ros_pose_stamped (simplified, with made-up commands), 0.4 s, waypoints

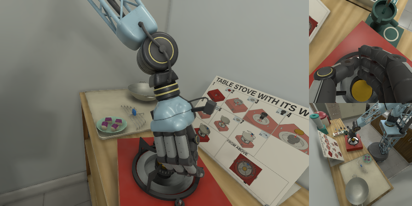R 709 154 124, 36 -34 -87, -69 -72 -1, 0, tips 0 -13 175, 30 7 177, 0 10 178, -30 4 176. Base. Camera 558 -128 415, 15 90 -41, 99 -11 12
pose: {position: {x: 0.7087, y: 0.1542, z: 0.1244}, orientation: {x: 0.897, y: -0.360, z: 0.238, w: 0.092}}
gripper: {position: 0.0000}
thumb: {thumb_x: 0.0000, thumb_y: -0.0128, thumb_z: 0.1751}
index: {index_x: 0.0303, index_y: 0.0073, index_z: 0.1773}
middle: {middle_x: 0.0000, middle_y: 0.0095, middle_z: 0.1782}
ring: {ring_x: -0.0303, ring_y: 0.0041, ring_z: 0.1756}
base: {forward: 0.0000, left: 0.0000, turn_left: 0.000}

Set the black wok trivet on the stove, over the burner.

pose: {position: {x: 0.7085, y: 0.1546, z: 0.1236}, orientation: {x: 0.898, y: -0.361, z: 0.234, w: 0.090}}
gripper: {position: 0.0068}
thumb: {thumb_x: 0.0000, thumb_y: -0.0177, thumb_z: 0.1755}
index: {index_x: 0.0303, index_y: 0.0117, index_z: 0.1776}
middle: {middle_x: 0.0000, middle_y: 0.0143, middle_z: 0.1785}
ring: {ring_x: -0.0303, ring_y: 0.0091, ring_z: 0.1757}
base: {forward: -0.0001, left: 0.0000, turn_left: 0.000}
